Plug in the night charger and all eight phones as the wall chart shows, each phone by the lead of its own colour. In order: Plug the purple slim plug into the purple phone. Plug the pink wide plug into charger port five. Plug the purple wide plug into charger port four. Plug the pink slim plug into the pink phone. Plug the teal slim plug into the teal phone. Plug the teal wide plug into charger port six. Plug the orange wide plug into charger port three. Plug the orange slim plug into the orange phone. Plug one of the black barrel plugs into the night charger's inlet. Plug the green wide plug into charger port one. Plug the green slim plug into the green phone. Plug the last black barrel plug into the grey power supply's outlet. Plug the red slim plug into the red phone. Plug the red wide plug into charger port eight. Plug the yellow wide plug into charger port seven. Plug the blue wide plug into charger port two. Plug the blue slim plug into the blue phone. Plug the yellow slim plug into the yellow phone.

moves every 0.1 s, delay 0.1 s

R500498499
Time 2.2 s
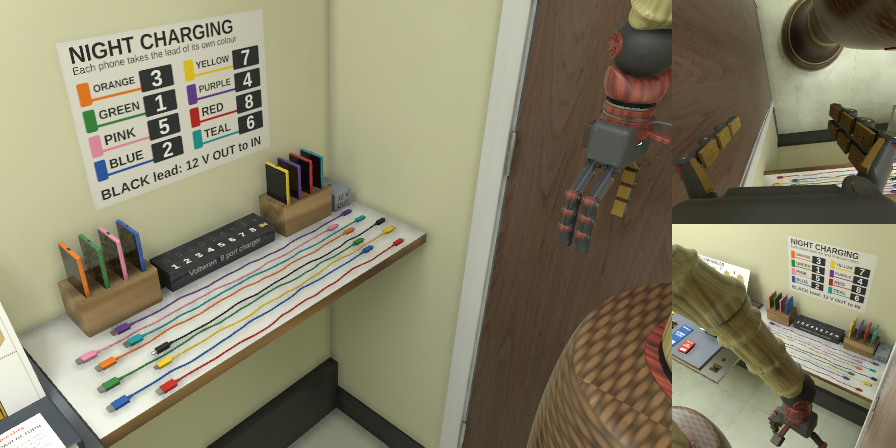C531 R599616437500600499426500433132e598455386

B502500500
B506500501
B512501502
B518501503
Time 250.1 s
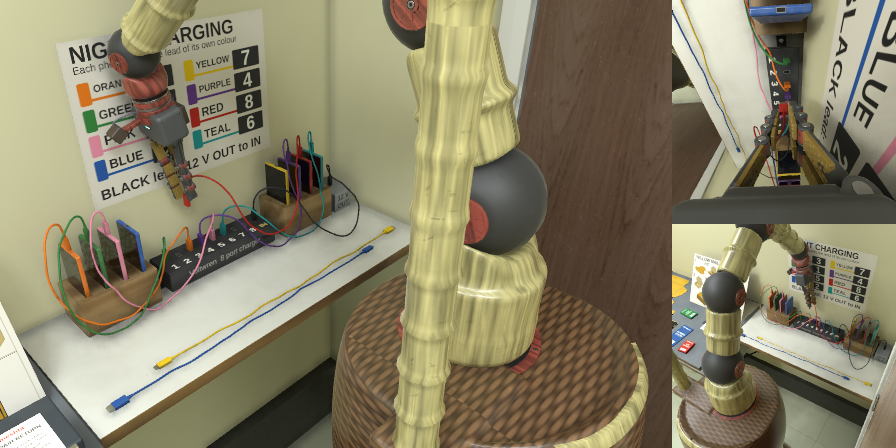C531 R430629498514597517428498569014e487499433

R535498541503500500500
R536499541
R534503540502500499500
R528514533
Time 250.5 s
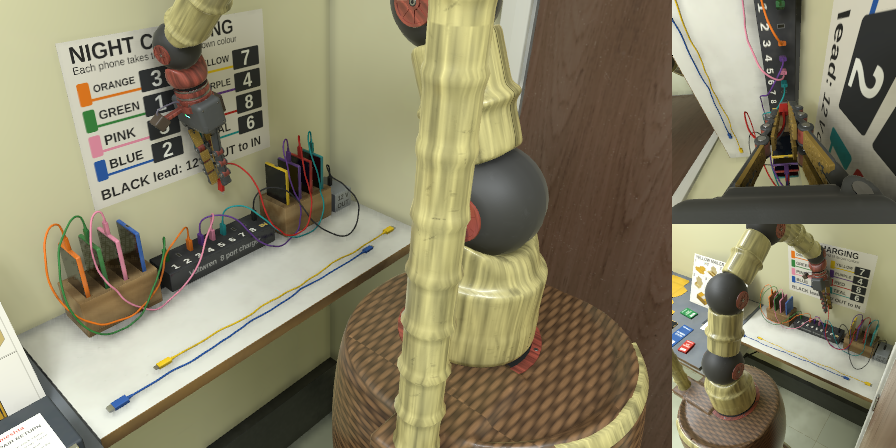C531 R443629515514597520428496569014e494499440

R521526524502500500500
R511536512502500500500
R504538504
R501534499
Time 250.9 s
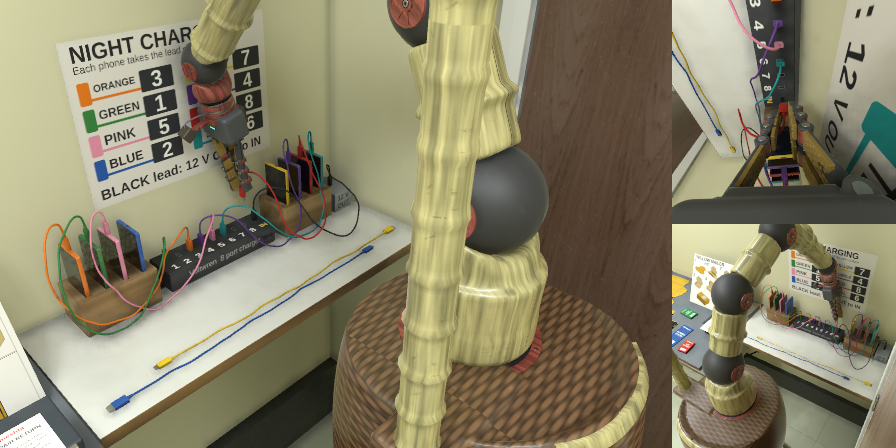C531 R450641524514597521428496569014e494505448

R500525498
R501513498
R501504499
hold
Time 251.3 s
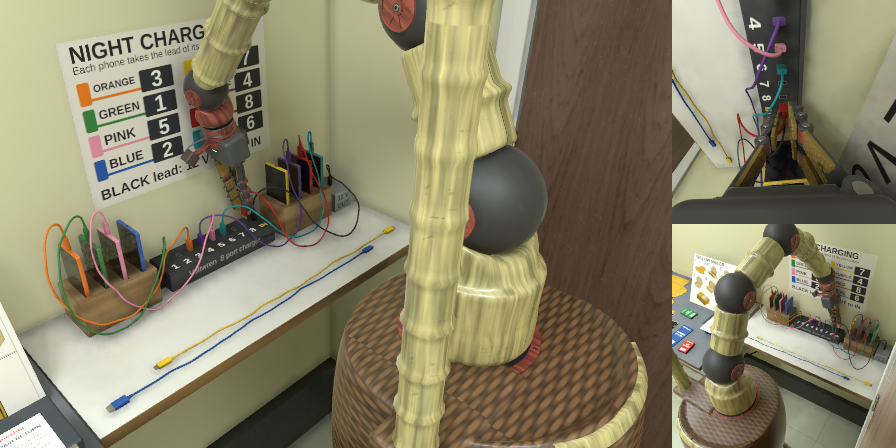C531 R450650524514596522428495569014e491511451

hold
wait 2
R501498498
hold
hold
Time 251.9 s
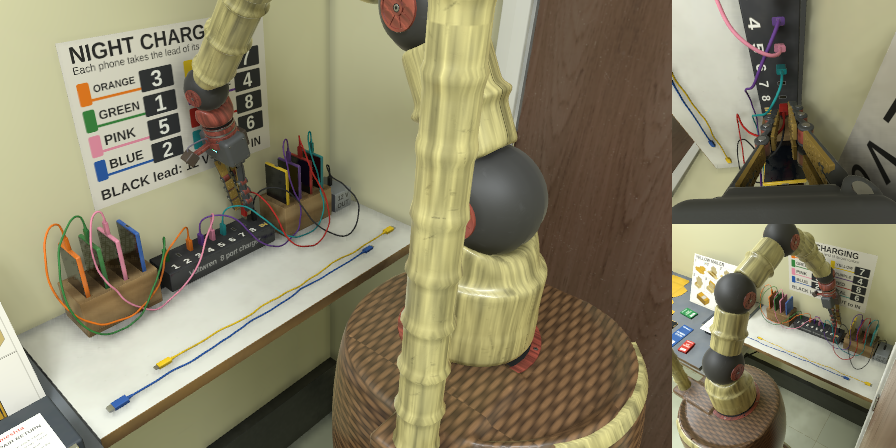C531 R450650524514597522428495569014e491511451

hold
R500503500499500501500
R499508500498500501500
R500510500498500501500
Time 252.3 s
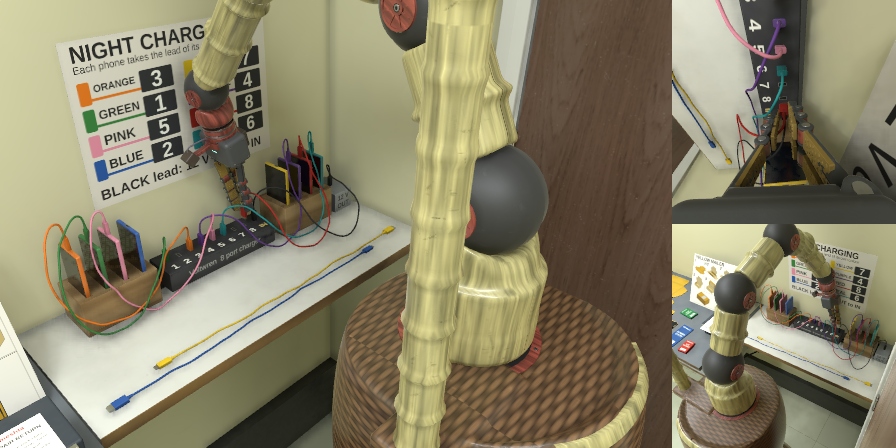C531 R450651523514597521428495569014e491511451

R501508500
R501506499
R501506499
R501509499
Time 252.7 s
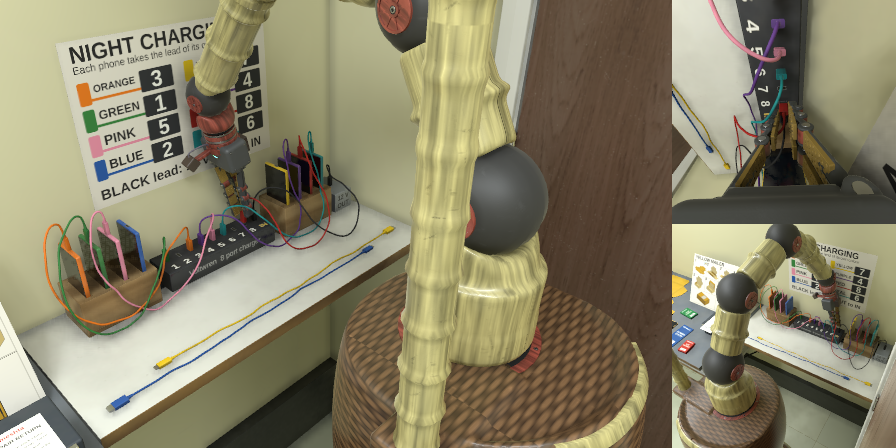C531 R450654523513597520428495569014e490513453

R501511499
hold
hold
R501504499
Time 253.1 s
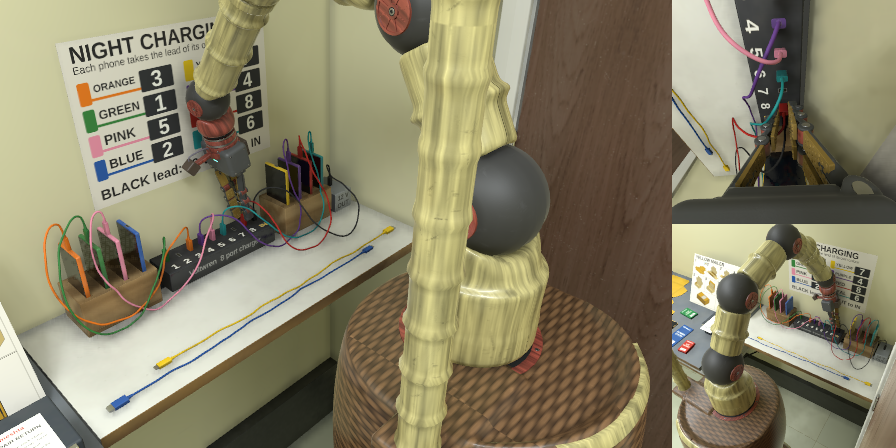C531 R450656523514597520428496569014e490515454

hold
hold
R501506499
R501506500500500501514
R501504500500500501506
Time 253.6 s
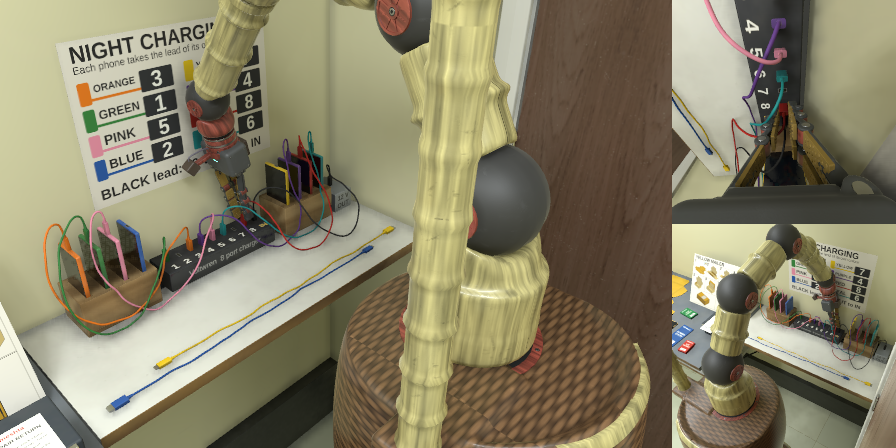C531 R450656523514597520428496569014e489515454

R501501500500500500510
R501500500
hold
R502497499500500501500
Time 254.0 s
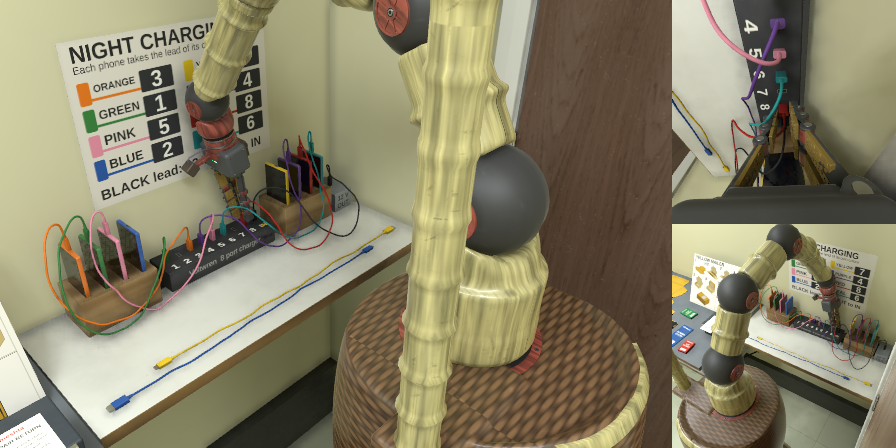C531 R449657524514597520428496569021e489515454

R502494498
R502482500
R502467501
R503452502
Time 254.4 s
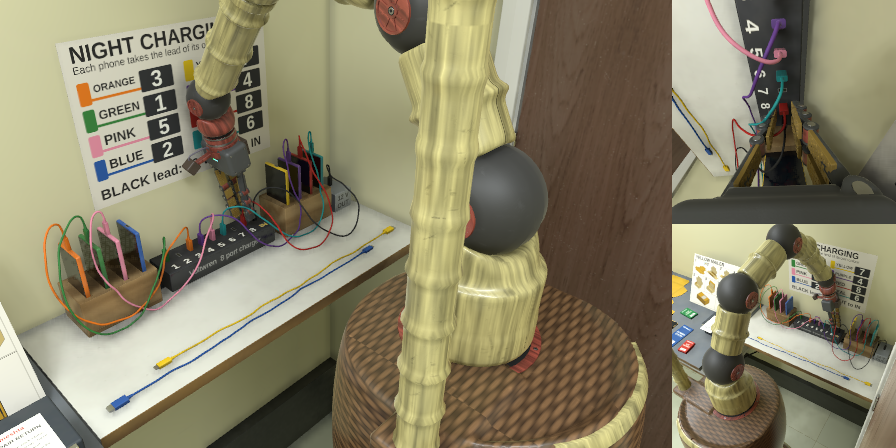C531 R450655523513597520428496569024e490513453

R506445499
R516448492498500501500
R528459483496500502503
R540478474494500503500
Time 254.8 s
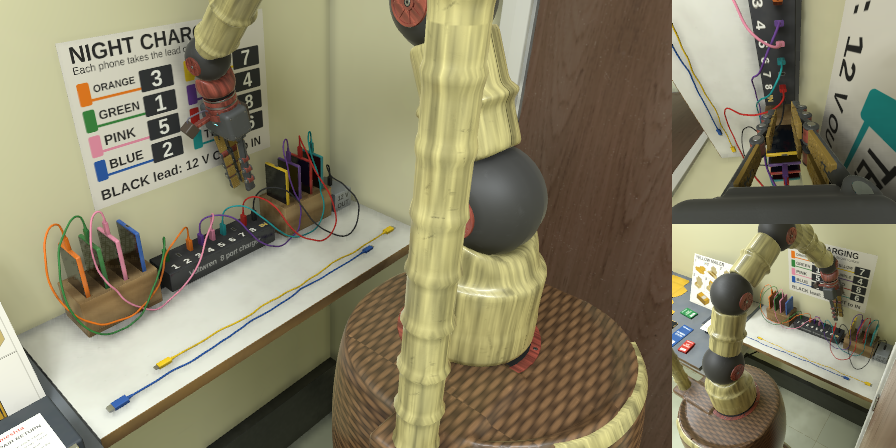C531 R452635523512597519428495569024e498501446

R546491469493500504500
R548499465492500504500
R548499466493500504500
R550501469492500504496
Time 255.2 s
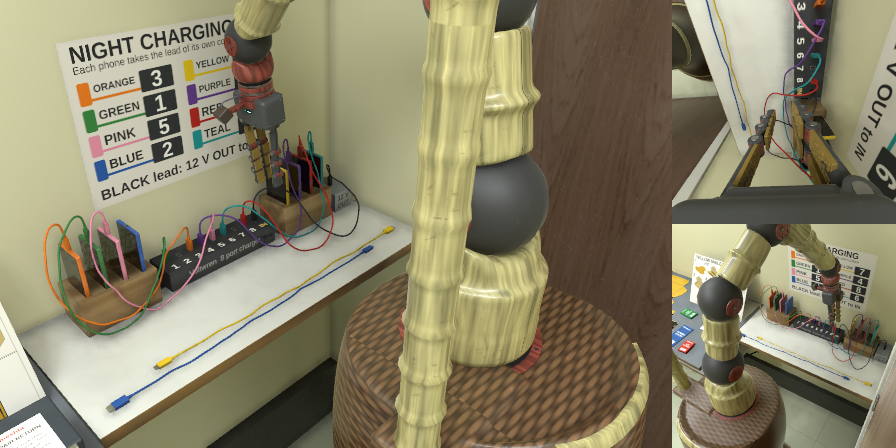C531 R469629511507599511428497569027e511491439

R553502476492500504500
R555505490494500503500
R555509503495499501507
R552512519497499500500
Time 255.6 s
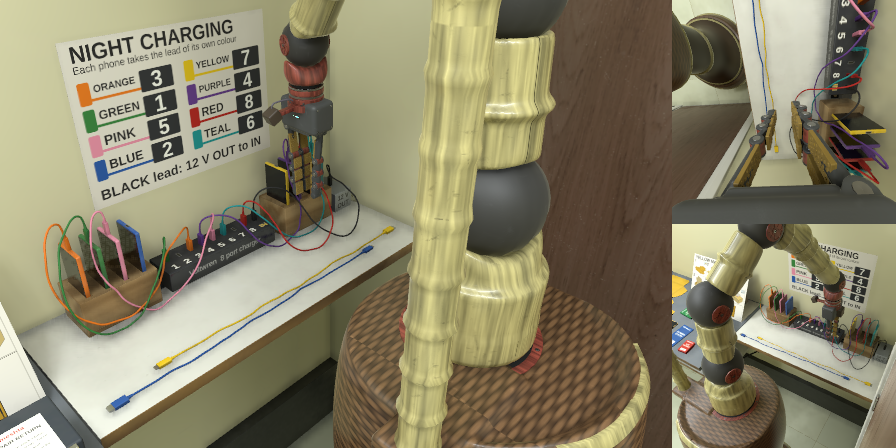C531 R490630502500600502428499569023e523486435

R547513531499499500500
R543513538500499499500
R541513539501498499500
R540513540
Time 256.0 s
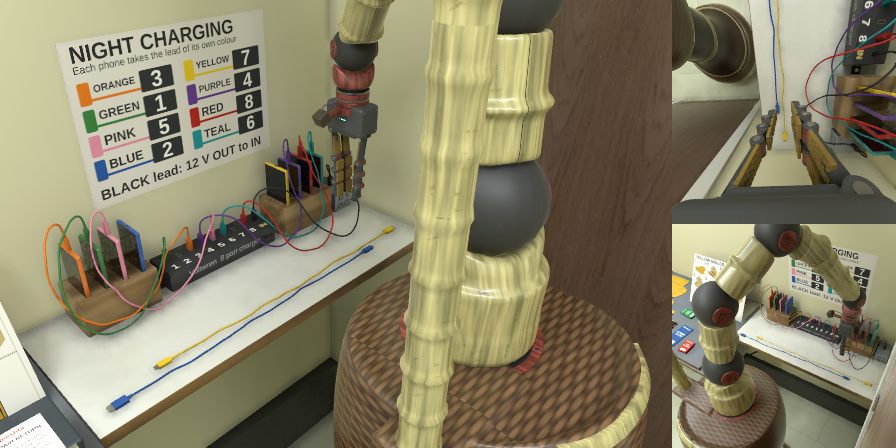C531 R509636513499600499427500568023e530490444

R539513539501499499500
R536517537501499498500
R532523533501498499500
R523531523501499499500
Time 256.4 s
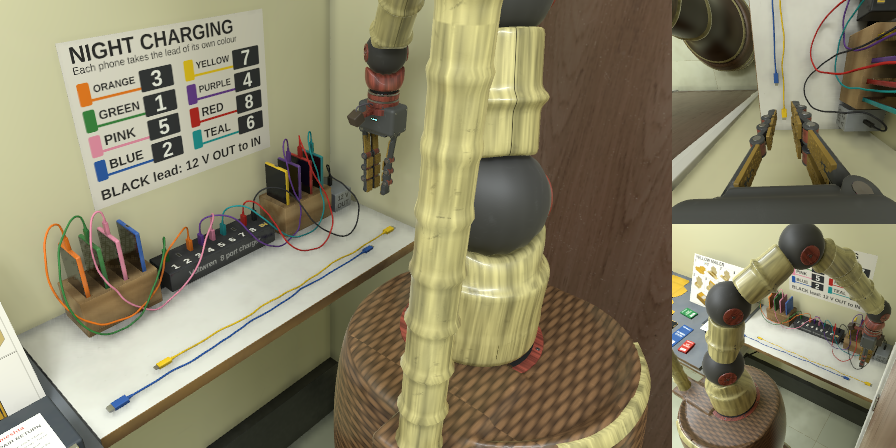C531 R525642529499600499426500567023e535497457

R513535513
R504534504
R501528500
R500515499
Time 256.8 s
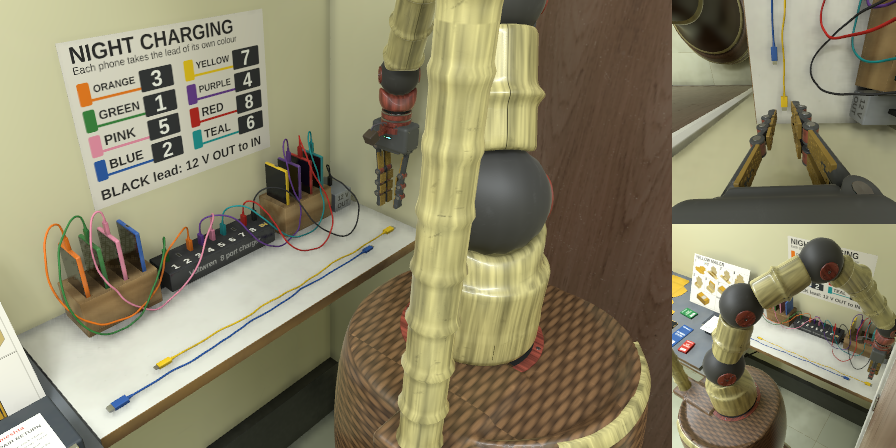C531 R531656535500600499425501566023e538507467

R500505499
hold
hold
hold
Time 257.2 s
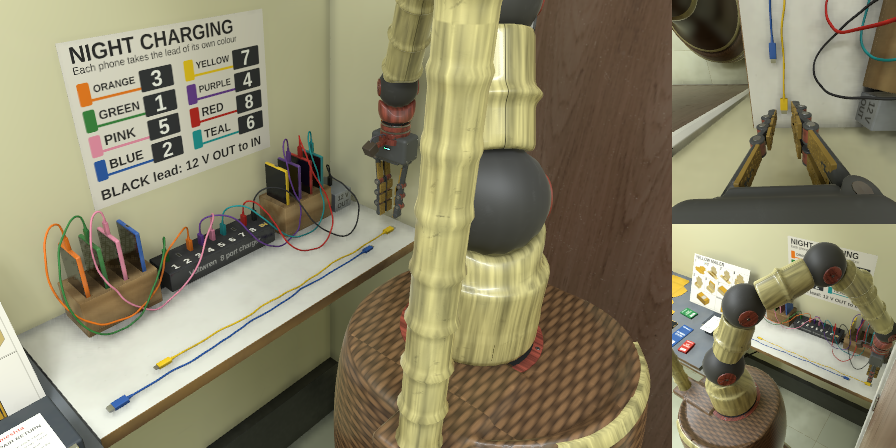C531 R531660536500600499425500566023e537510469

hold
R499498499
hold
hold
R500498498
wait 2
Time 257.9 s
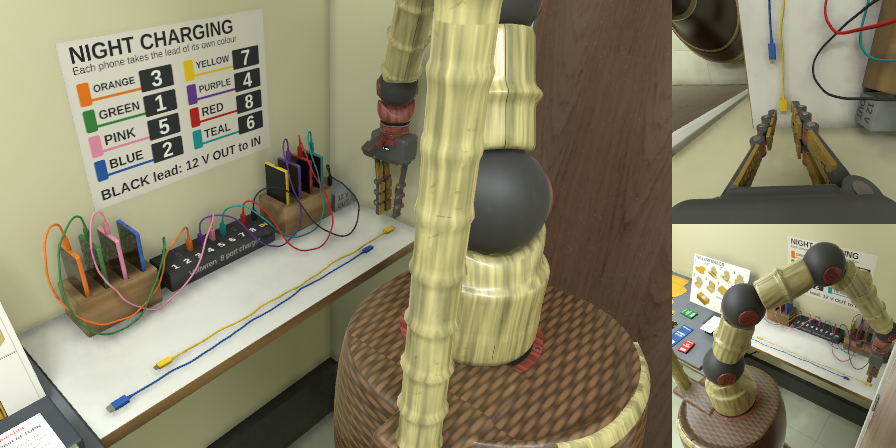C531 R531660536500600500425500566023e537510469

R497507495500502500500
R494515492500503500500
R493519491500504500500
R494516493501503500500
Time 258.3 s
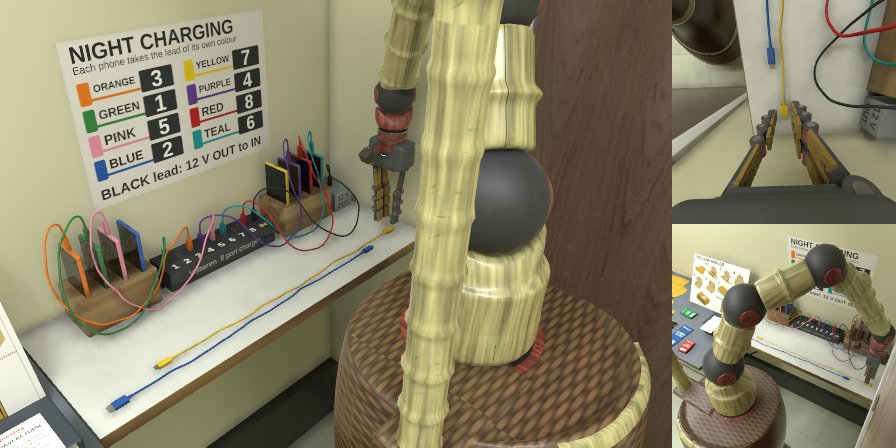C531 R529664534500600499427501568023e536511470

R496514495
R498511497
R500508499
R500507499
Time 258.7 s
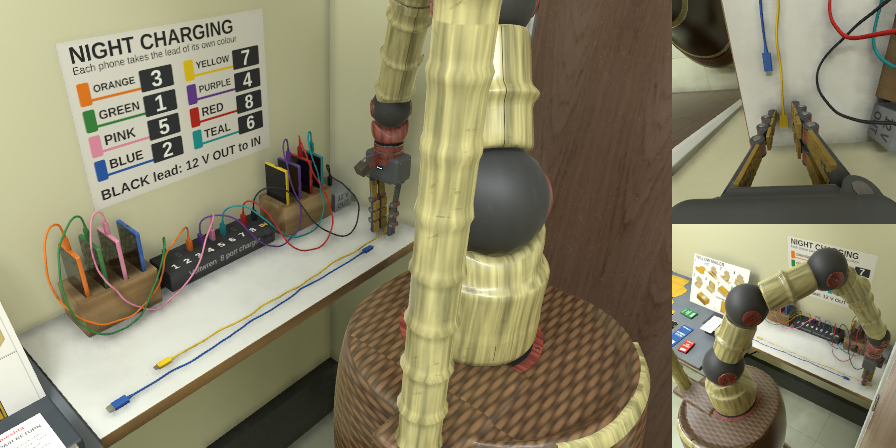C531 R528670533500600500428500570023e535515472

hold
R500501498
R500501498500500500490
hold
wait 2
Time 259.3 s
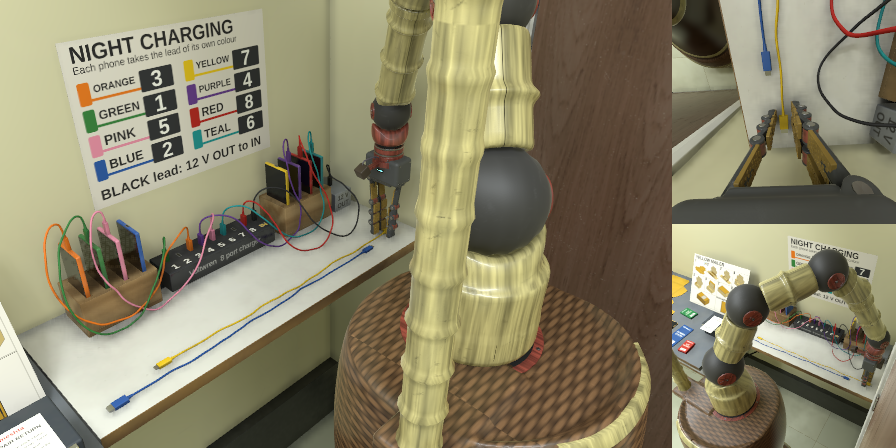C531 R528672533500600500428500570023e535516473

hold
hold
hold
hold
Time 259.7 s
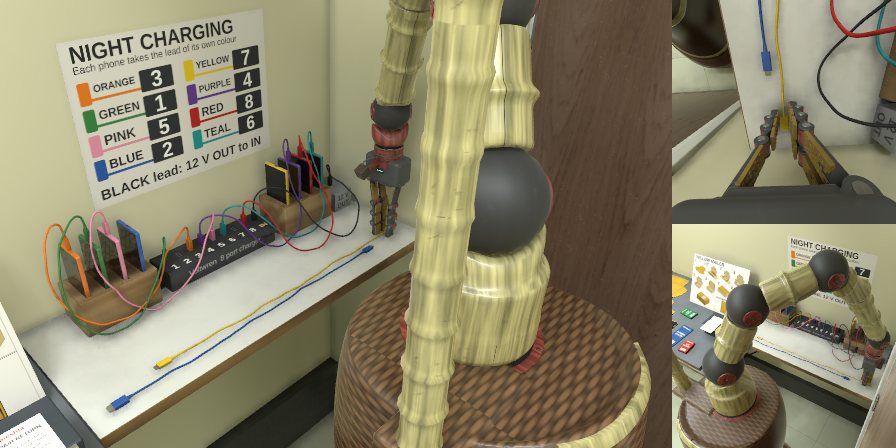C531 R528672533500600500428500570015e535516473

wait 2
R496486495
R492470491
R486454487
R481450484
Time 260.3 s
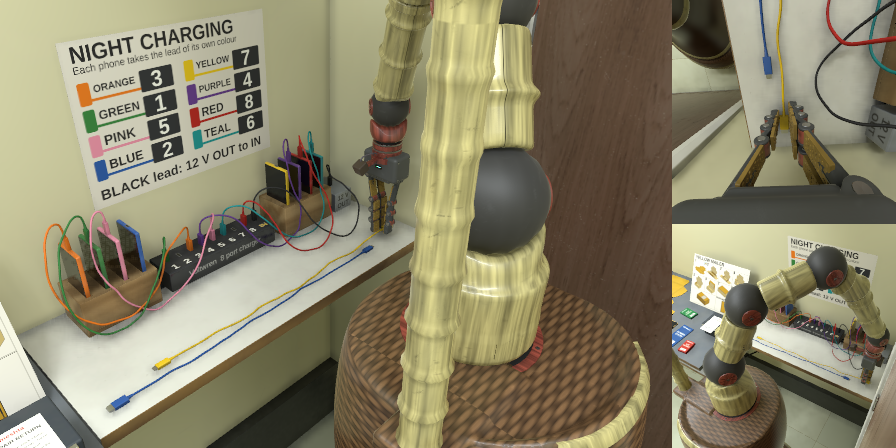C531 R527667531500600500428500570015e534512470

R470454482498500502500
R461462483496500504500
R453472483494500505500
R449478483494500506500
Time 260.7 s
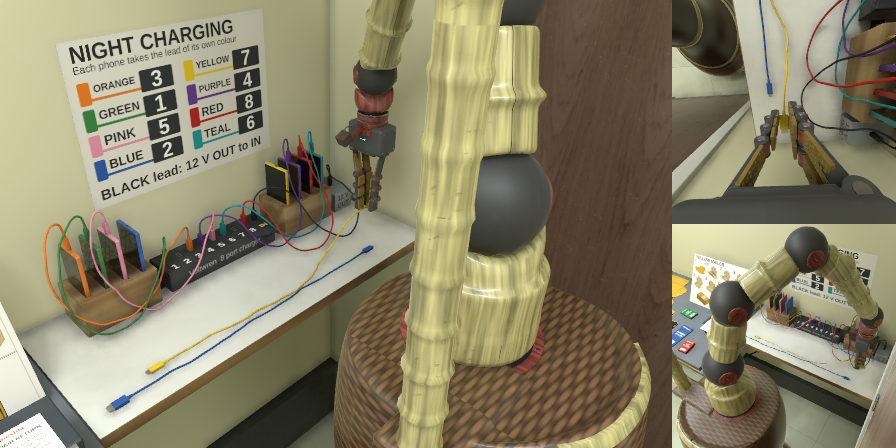C531 R515649525498600499428499570015e531501459

R446480482494500506500
R446480481494500506500
R446480481494499506500
R447481483494499507500
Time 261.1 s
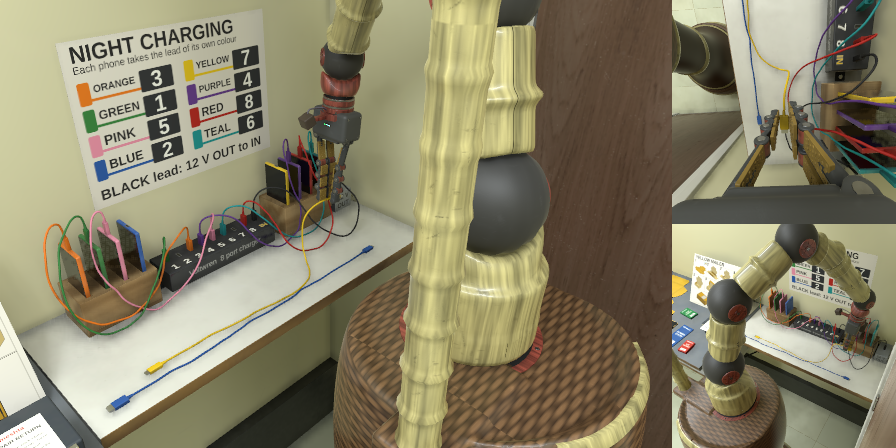C531 R495641518491599491428500570015e524497454

R447482490493500507500
R448485499492500508500
R452490512490500510500
R459495524489500512500
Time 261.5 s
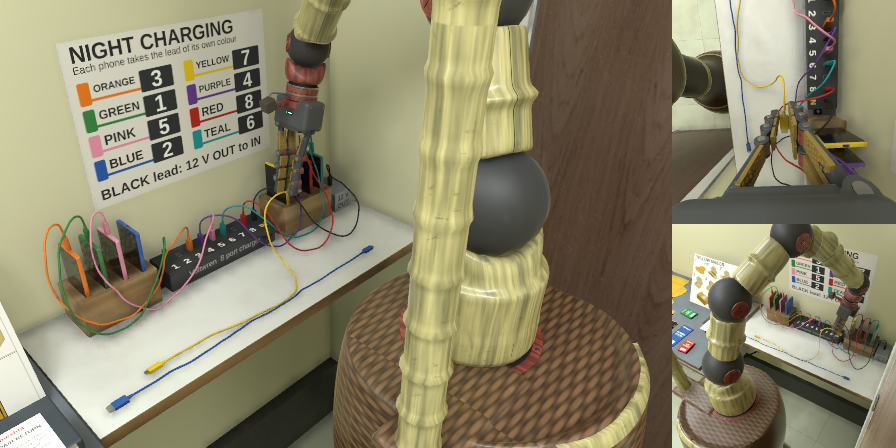C531 R473635514483597482428500569015e517498454

R466499532488500512500
R474500536489500512500
R491500533493500508500
R507498528
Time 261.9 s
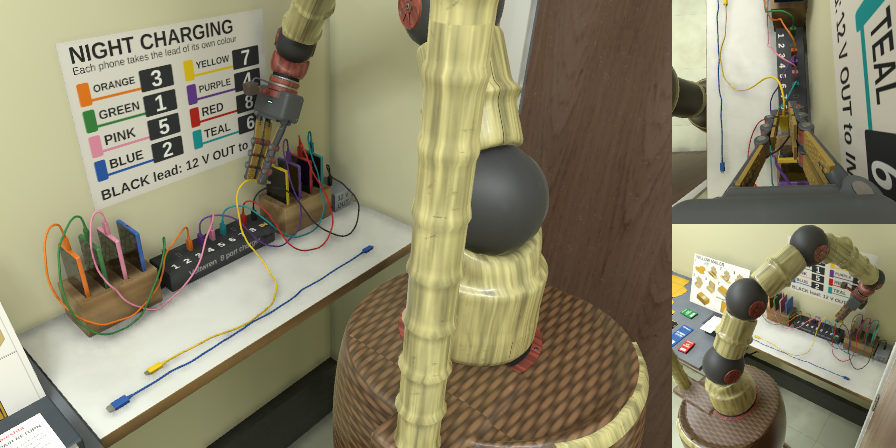C531 R458634525470590467428501569015e513511468

R513496518500501502500
R510494510
R506493505
R504491504501500499500
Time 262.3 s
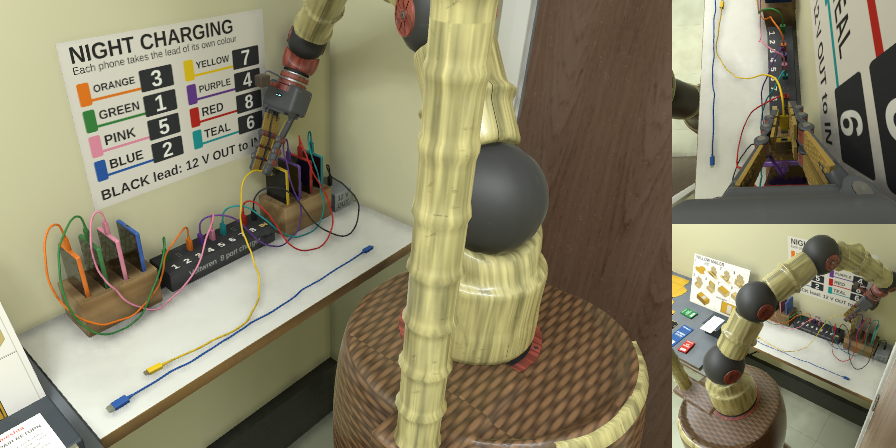C531 R462634534466587465428500569015e515516474

R503490503504500496500
R503489503508500493500
R504490502511500490500
R504492502512500488500
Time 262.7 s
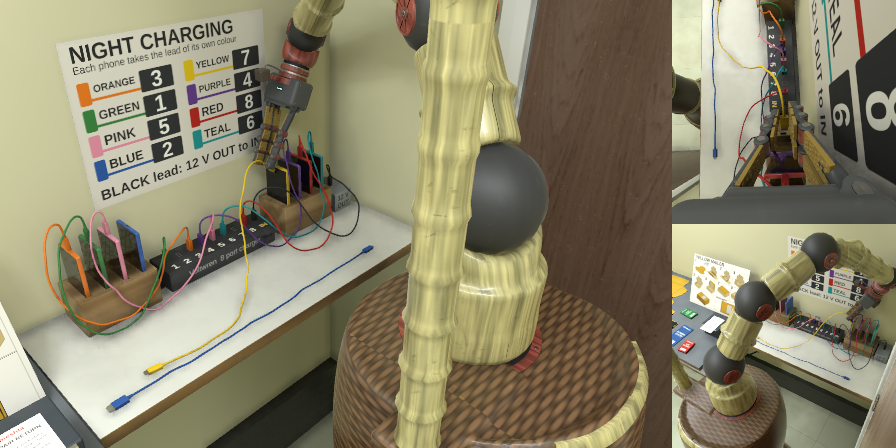C531 R463631536470591469428500569015e515513472

R503495501513500487500
R502497501513500487500
R501498500509500491500
hold
